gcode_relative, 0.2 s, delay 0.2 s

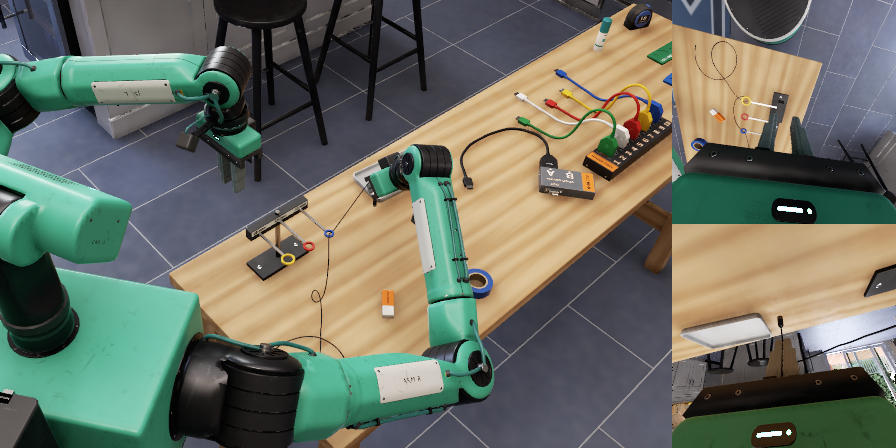R 712 -320 98, 44 47 -77, -70 71 3, 0. L 487 -96 270, 0 -1 -100, 56 83 0, 20. Base. Camera -382 -404 1119, 69 10 -72, 19 -98 4

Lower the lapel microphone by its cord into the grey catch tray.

T1 G91 G1 X39.0 Y-3.6 Z-1.7 A-1.9 B1.6 C-2.4 S0.2
T2 G91 G1 X-0.2 Y0.6 Z-0.3
